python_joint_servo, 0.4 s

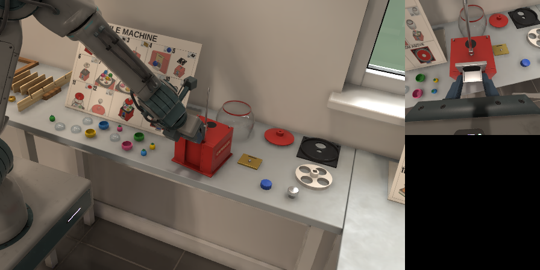R joints -22 14 20 128 73 20 74, 369 380 124, 12 63 -77, 98 -17 1, 41. Torso joints 395. Base. Camera 667 -444 718, -25 79 -56, 93 35 7
arm.servo_j([-0.391, 0.242, 0.343, 2.242, 1.279, 0.353, 1.285])
arm.gripper.move(0.041)
torso.move(0.395)
base.move(0.000, 0.000, 0.000)

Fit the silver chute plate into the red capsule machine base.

arm.servo_j([-0.369, 0.269, 0.366, 2.254, 1.369, 0.338, 1.169])
arm.gripper.move(0.031)
